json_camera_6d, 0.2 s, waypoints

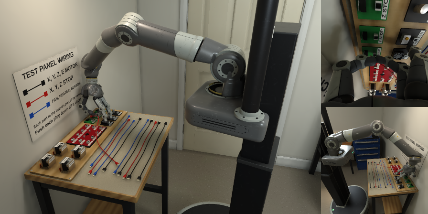R -365 46 1355, -5 97 25, 96 11 -24, 0, tips 0 -8 152, 30 95 176, 0 11 162, -30 94 176. Base. Camera 694, -1 -89 -45
{"arm": {"position": [-0.365, 0.046, 1.355], "rotation": [0.259, -0.227, 0.939, 0.965, 0.112, -0.238], "gripper": 0.000, "thumb": [0.000, -0.008, 0.152], "index": [0.030, 0.095, 0.176], "middle": [0.000, 0.011, 0.162], "ring": [-0.030, 0.094, 0.176]}, "base": [0.000, 0.000, 0.000]}

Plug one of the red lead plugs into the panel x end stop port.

{"arm": {"position": [-0.365, 0.048, 1.357], "rotation": [0.226, -0.231, 0.947, 0.973, 0.097, -0.208], "gripper": 0.000, "thumb": [0.000, -0.008, 0.155], "index": [0.030, 0.093, 0.177], "middle": [0.000, 0.000, 0.154], "ring": [-0.030, 0.093, 0.177]}, "base": [0.000, 0.000, 0.001]}
